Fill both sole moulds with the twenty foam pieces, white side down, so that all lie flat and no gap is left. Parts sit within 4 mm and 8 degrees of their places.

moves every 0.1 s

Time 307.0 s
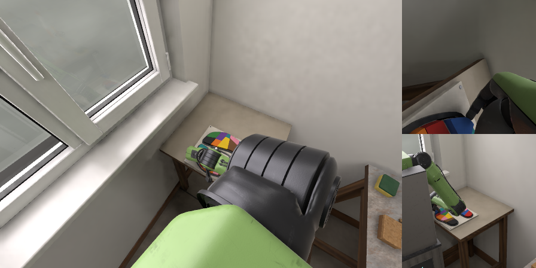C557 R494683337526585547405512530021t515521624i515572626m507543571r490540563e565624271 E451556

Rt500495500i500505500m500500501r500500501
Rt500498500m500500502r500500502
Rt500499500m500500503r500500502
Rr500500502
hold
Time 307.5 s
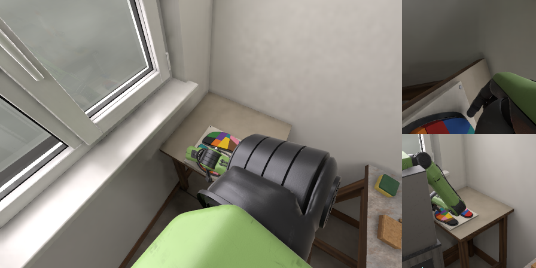C557 R494683337526584547405512530028t515517624i515577626m507543574r490540565e565624271 E451556

R500499500
R502493502501500500500
R506485504502500501500
R513477508503501502500
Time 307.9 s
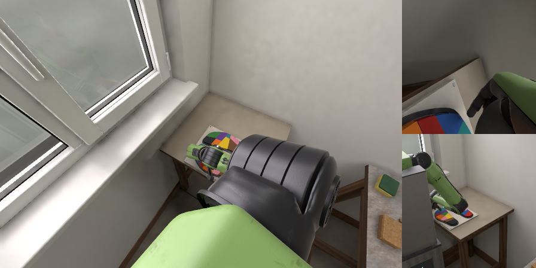C557 R496678339525584548405511530028t515517624i515577626m507543574r490540566e568622273 E451556

R518471512503501503500t501497500i500503499
R520467515503500503500t501488500i500512499
R519466516502499502500t500497500i499503500
R515469516500499501500t500492500i500507500
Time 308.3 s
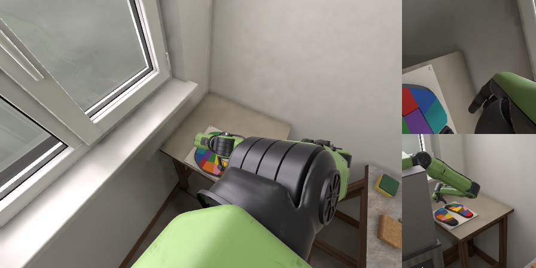C557 R504664345521583551405506530038t515511624i515583625m507543574r490540566e583603291 E451556

R511473515499499500500t500487500i500513500
R508476514498499498500t500479499i500520499e499432561
R505479513497500497500t500483498i500516498
R502483511497501497500
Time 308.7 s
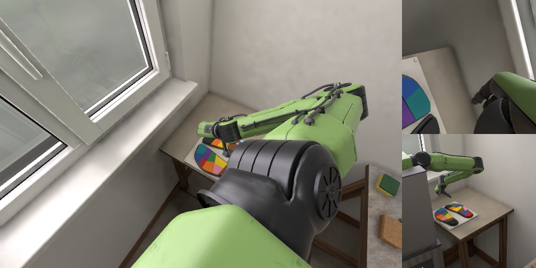C557 R507653351523584548405510528069t515490623i515604624m507543574r490540566e583574317 E451556

R499488507498501497500
R499493503
hold
hold
